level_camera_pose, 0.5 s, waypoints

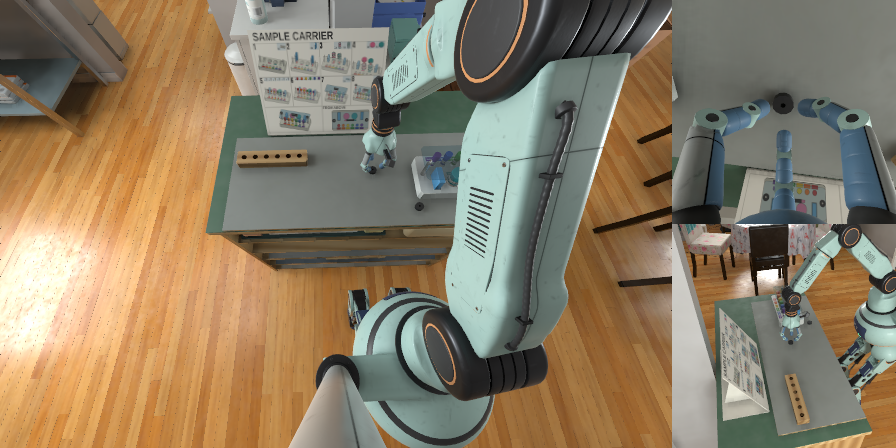R 125 613 452, 1 100 0, -96 1 28, 35, tips 0 -26 147, 22 12 147, -22 13 147. Base. Camera 1493, 0 93 36, 100 0 0
R531653363501600500404501528035t500500500i500500500m500500500 B500500500

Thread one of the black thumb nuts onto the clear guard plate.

R532662363501600500404501529035
